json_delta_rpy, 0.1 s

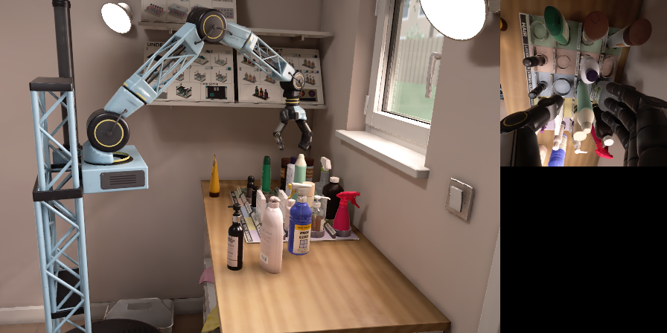R 832 98 285, 6 -4 -100, 98 -17 6, 73, tips 0 -49 175, 30 47 178, 0 48 178, -30 47 178. Camera -27 -1454 644, 38 89 -25, 92 -38 4

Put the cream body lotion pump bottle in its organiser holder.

{"arm": {"position": {"x": -11.4, "y": -18.4, "z": 10.1}, "rotation": {"roll": -0.4, "pitch": 0.4, "yaw": 0.9}}}
